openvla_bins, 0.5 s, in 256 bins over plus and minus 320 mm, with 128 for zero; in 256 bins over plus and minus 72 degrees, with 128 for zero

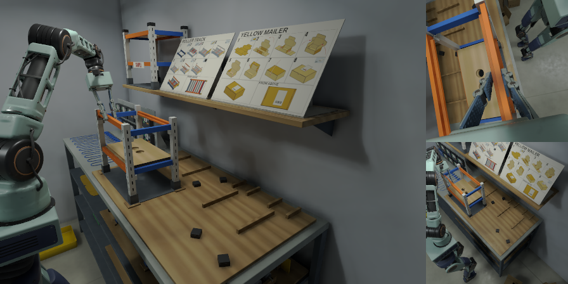R -449 -118 1083, 29 96 -1, -79 24 -57, 23. Base. Camera 568, 1 -95 -30

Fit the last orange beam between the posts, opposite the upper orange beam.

129 135 130 128 127 128 23 128 128 128
